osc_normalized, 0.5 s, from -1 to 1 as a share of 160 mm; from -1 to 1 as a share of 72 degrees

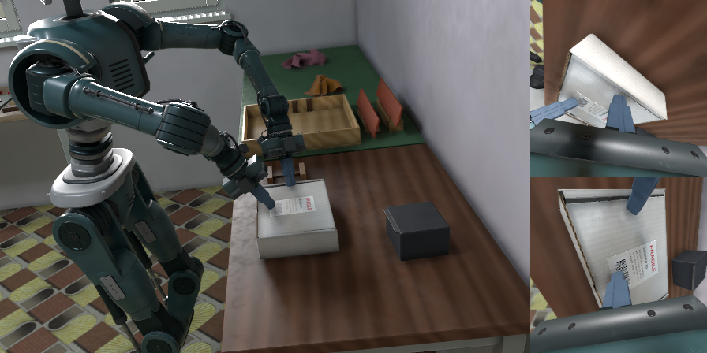R 430 -61 73, 54 6 -84, 83 10 54, 0. L 477 47 74, 15 -49 -86, 85 51 -14, 0. Base. Camera 611 -1213 747, -14 88 -46, 99 10 -12

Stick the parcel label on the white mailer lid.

[-0.017, -0.009, 0.071, 0.002, -0.002, 0.000, 1.00, -0.001, 0.007, 0.072, 0.000, 0.000, 0.000, 0.99, 0.000, 0.000, 0.000]
